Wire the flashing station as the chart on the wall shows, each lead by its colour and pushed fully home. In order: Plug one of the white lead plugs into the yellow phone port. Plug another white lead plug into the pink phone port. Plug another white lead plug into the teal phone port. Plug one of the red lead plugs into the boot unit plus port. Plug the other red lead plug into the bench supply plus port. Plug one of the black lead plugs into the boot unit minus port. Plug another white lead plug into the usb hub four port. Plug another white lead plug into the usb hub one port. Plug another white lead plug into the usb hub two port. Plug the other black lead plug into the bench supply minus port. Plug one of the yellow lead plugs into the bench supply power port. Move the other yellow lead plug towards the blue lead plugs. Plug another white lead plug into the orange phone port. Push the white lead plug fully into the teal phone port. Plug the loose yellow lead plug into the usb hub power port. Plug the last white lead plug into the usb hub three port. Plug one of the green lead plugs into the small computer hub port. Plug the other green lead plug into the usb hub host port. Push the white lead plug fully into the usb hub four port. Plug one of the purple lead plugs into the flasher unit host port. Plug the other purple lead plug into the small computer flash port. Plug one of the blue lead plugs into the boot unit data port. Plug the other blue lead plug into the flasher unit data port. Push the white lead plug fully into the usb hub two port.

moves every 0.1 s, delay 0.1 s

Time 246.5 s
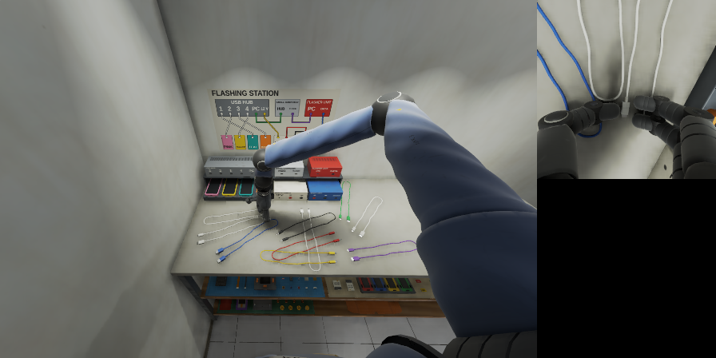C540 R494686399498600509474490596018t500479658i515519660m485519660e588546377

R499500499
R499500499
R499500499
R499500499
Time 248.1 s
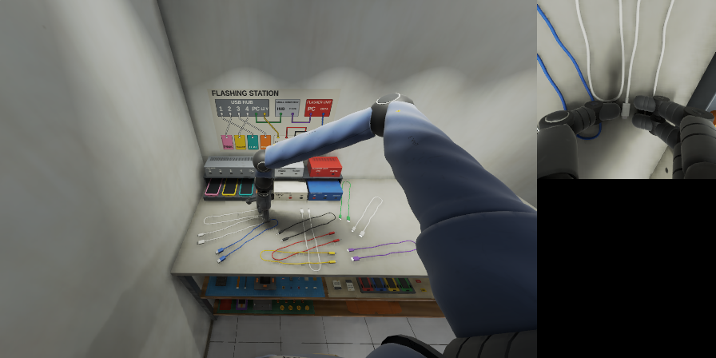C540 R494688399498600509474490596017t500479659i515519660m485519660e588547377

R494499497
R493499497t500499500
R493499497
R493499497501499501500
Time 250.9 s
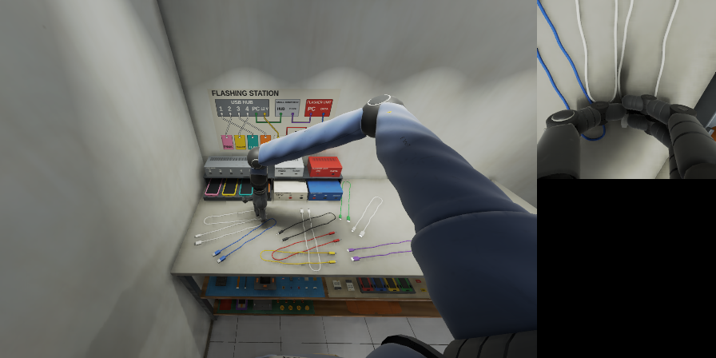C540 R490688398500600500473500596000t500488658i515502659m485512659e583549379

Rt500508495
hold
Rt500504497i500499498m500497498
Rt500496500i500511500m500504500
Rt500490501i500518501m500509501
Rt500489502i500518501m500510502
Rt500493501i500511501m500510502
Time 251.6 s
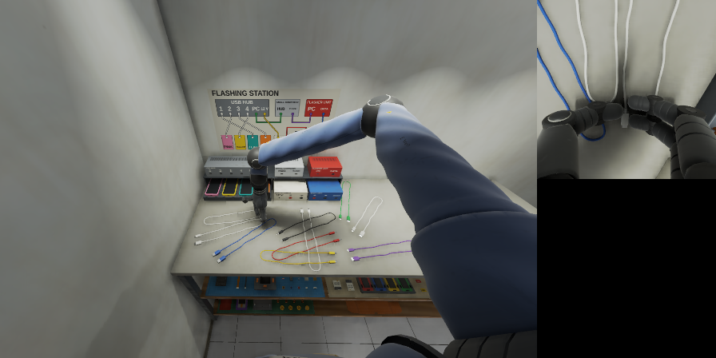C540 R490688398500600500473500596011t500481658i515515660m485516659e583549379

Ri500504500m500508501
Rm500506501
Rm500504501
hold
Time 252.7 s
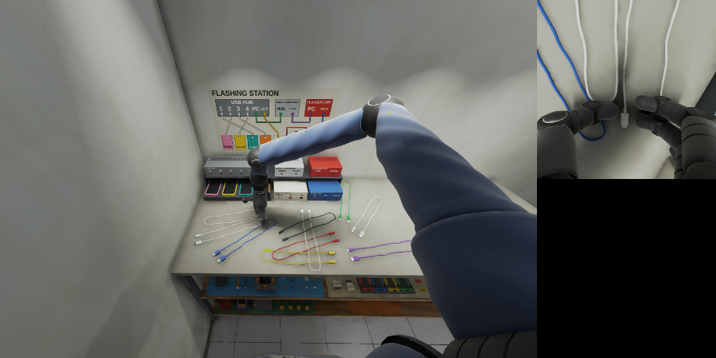C540 R490688398500600502473498596023t500477659i515522660m485523660e583549379

R500500498504497501500m500499500
R500500497504497501500e505499499
R500500498503497501500t500503501i500496500m500495499
R500500499497498499500t500500501i500499499m500498498
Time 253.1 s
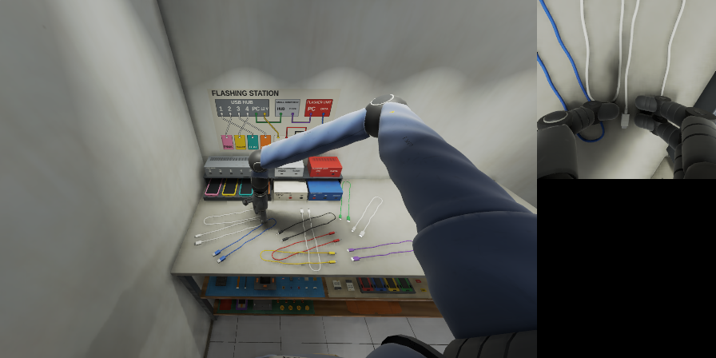C540 R490688397498600507468492594021t500478658i515522660m485523661e585548378

R500501500492499497500t500503499i500496499m500496498
R499501500494500498500t500506497i500494497m500494497
Rt500508496i500493497m500493497
Rt500507497i500494498m500494498
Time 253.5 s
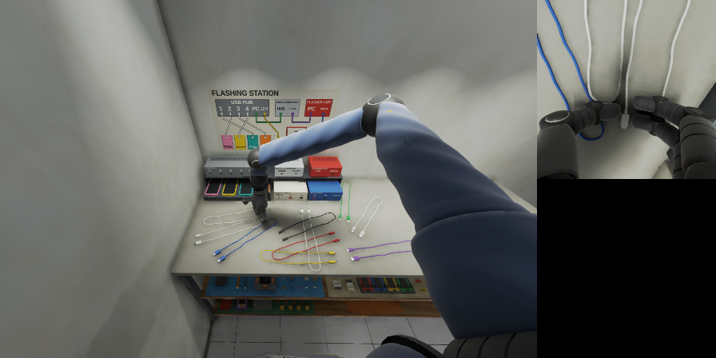C540 R490688397499600501466499594013t500482657i515517659m485518658e583548379

Rt500503500i500497500m500496500
Rt500502500i500497500m500497500
Rt500501501m500498501
Rt500500502i500499501
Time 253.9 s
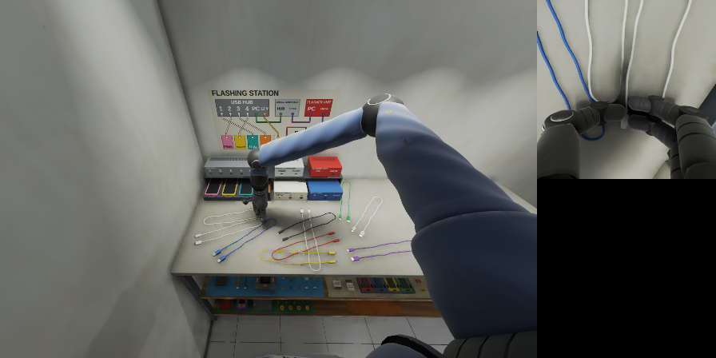C540 R490688397499600501466499594002t500488655i515512657m485513657e583548379

Rt500498502i500502502m500499501
hold
Rt500500501i500500501m500498500
Rm500499501
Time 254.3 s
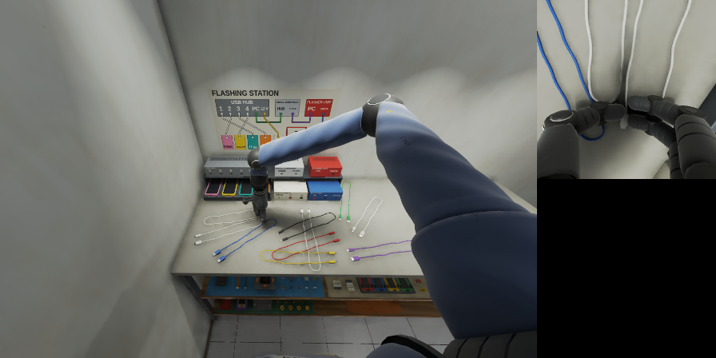C540 R490688397499600501466499594003t500486656i515512659m485512658e583548379

Rt500502500i500498500
Rt500503499m500498500
Ri500498499m500497499
Rt500504499i500498499m500496499
Ri500498499
Rt500505498i500498499m500495498
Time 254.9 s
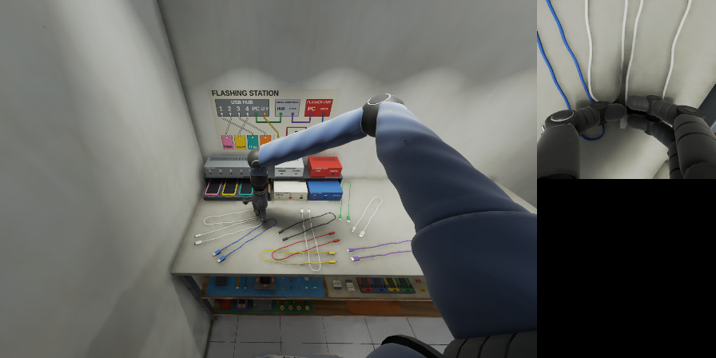C540 R490688397499600501466499594001t500487657i515510658m485512659e583548379

Ri500498499m500494498
Rt500506497i500498499
Ri500498499
hold
Rt500507496i500497499m500492497
hold
Rt500508496i500497499
hold
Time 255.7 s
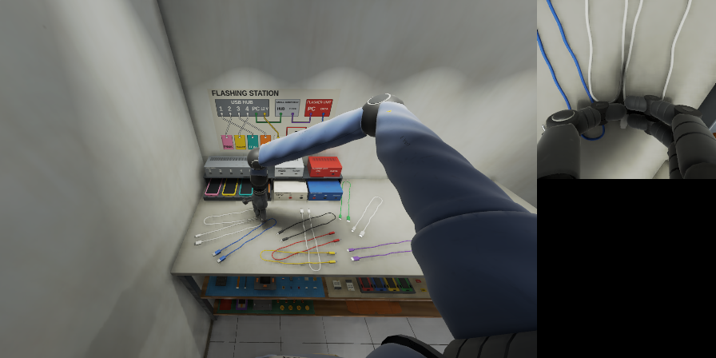C540 R490688397500600501466499594000t500488657i515506657m485512659e582548379

hold
R500492499
R499481499500499500500e502488499
R493467499500495500500t500509495i500497499m500490496e498478499
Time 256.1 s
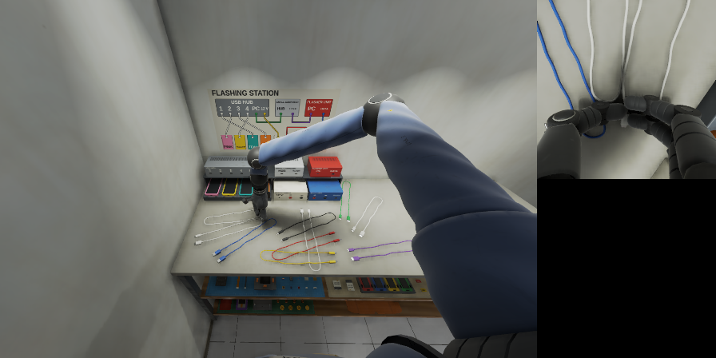C540 R491686397500600501466499594000t500489658i515506658m485512660e583547378

R486460498500490500500e492473499
R475461497500481499500
R466467497500473499500
R460477497500469499500
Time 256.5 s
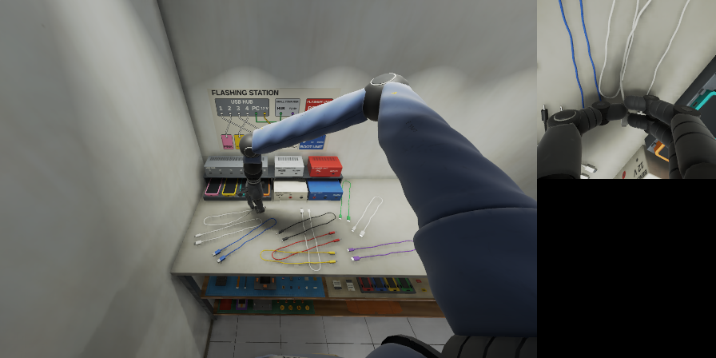C540 R482670397499600501446499584000t500489658i515506658m485513661e579536378

R460487498500468499500t500509495i500496498m500489495e459486502
R460496497500467499500e457489501
R459501497500467500500e458496501
R459505496500467500500e458499500
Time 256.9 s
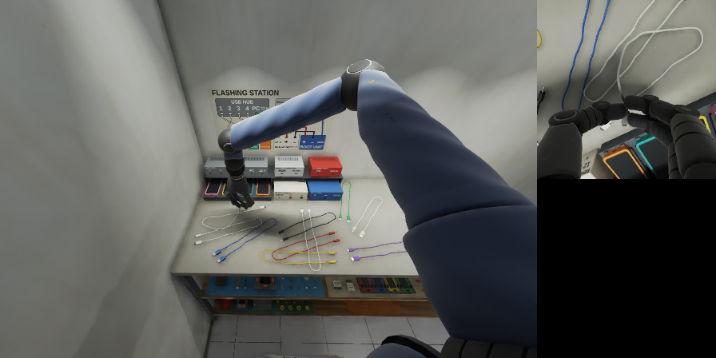C540 R465666396500600501412500548000t500489659i515505658m485512661e561528379

R460507498501468500500e456498498
R462510505501470501500
R467512513501474501500
R479514521500484500500
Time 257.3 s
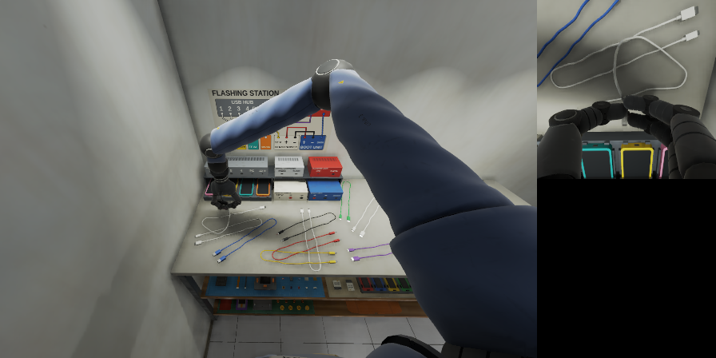C540 R449670398500600501400500503000t500489659i515505658m485512662e543528378

R489514525500492500500
R496511522
R499507515e495507500
R500502507
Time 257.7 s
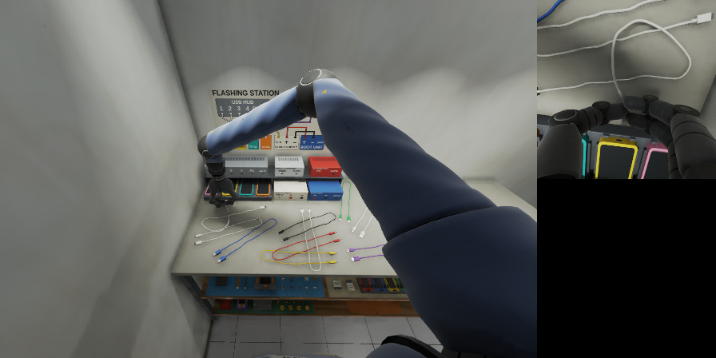C540 R444676407500600500400500491000t500489659i515505658m485512662e534533377

hold
hold
R499499499501500500500
hold
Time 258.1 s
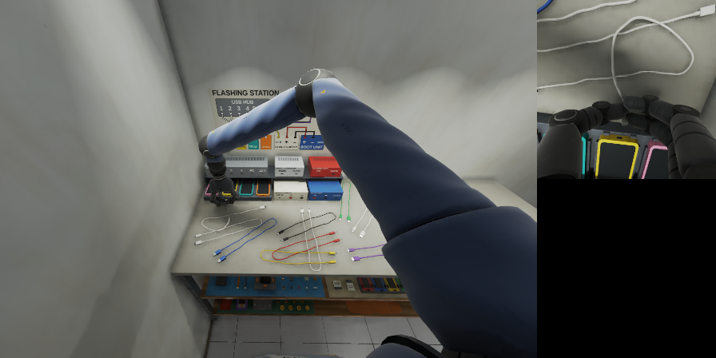C540 R444676409499600501400499491000t500489659i515505658m485512662e533533377

R500499499501500501500
R501500503504502504500
R502500507507503507500
R503499508508504508500
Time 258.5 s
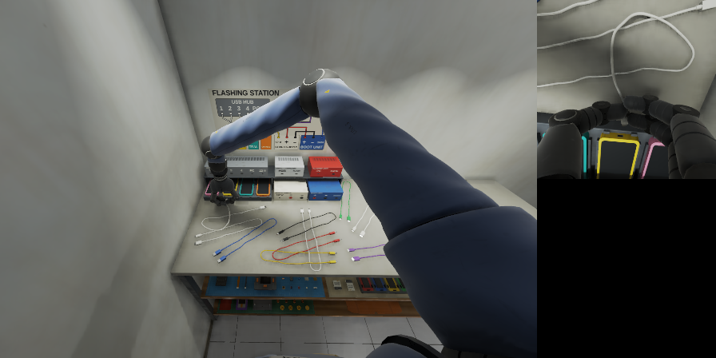C540 R445677410496600505400496493000t500489659i515505658m485512662e536533378

R502499508508504507500
R501500506505502505500
R499501504
R498501503
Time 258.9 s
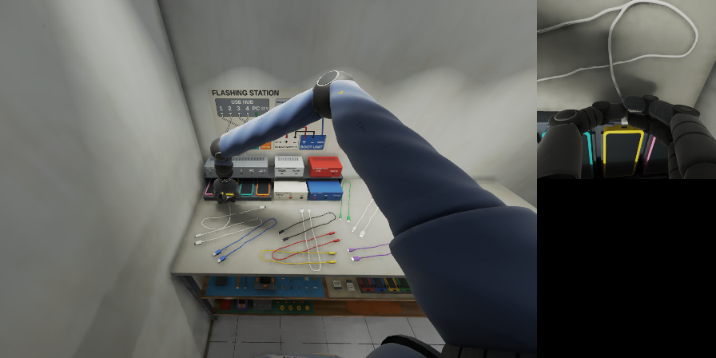C540 R445677414487598514401488497000t500489659i515505658m485512662e545534379

R498501503
hold
hold
R500499499
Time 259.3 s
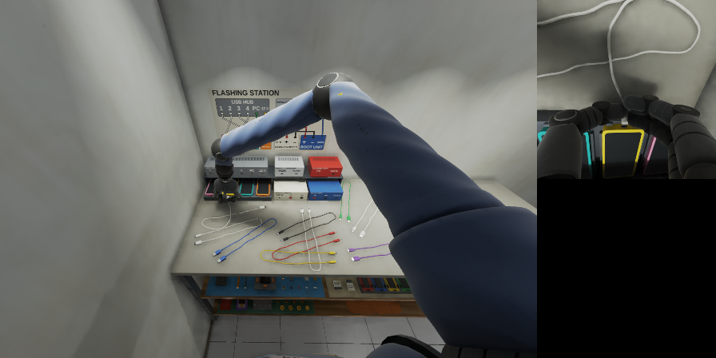C540 R445678415487598514401488496000t500489659i515505658m485512662e545535379

hold
R499499499
hold
R499499500
R499500502
R498500502
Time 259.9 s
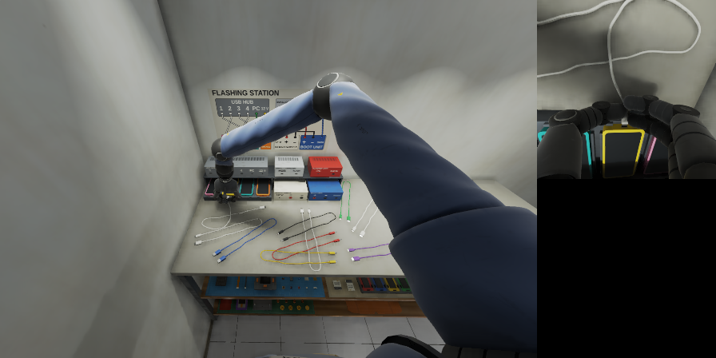C540 R445678415487598514401487496000t500489659i515505658m485512662e545535379

R499501502500500501500
R499501501500500502500
R500500501501499502500
R500500501501499502500
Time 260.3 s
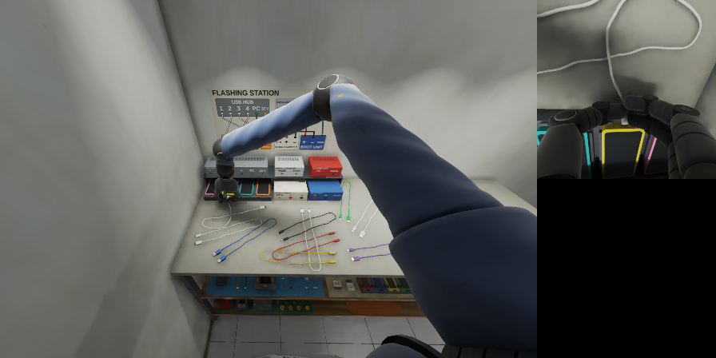C540 R445679417486598514401486497000t500489659i515505658m485512662e546536379

R499500502500500501500
R499499502
hold
hold
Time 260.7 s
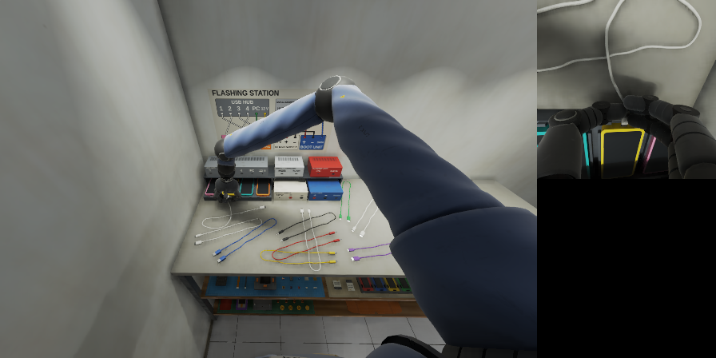C540 R445679417484598514401484496000t500489659i515505658m485512662e547537380

R500499500
R501499500
hold
hold
R500499501
